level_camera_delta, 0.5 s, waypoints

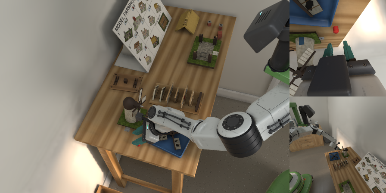R -126 1095 517, -68 73 3, -5 0 -100, 36. Camera 1983, -7 83 55, 100 8 0

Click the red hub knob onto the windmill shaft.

R501545498
